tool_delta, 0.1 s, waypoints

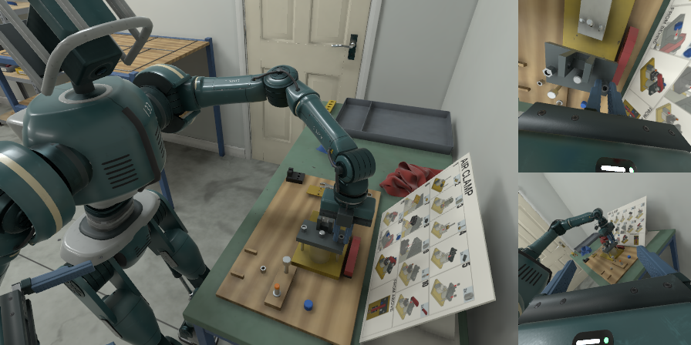R -235 393 231, 84 7 53, 49 30 -82, 110. L 179 572 505, 0 100 0, 94 0 -35, 12. Base. Camera 1542, -2 60 80, 100 3 0

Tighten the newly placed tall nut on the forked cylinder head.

L500500499500500534488 B499500500
